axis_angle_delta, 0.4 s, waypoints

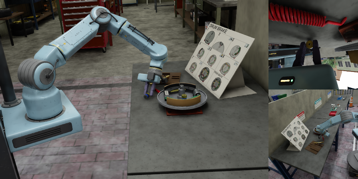R 538 -66 24, -46 -31 -83, 54 -84 1, 20. Base. Camera -54 -1118 580, 40 82 -40, 89 -46 -7

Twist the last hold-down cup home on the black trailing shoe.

position: 0.7 -0.3 3.5; rotation: 0.31 -0.95 -0.02 24.5; gripper: 0.0
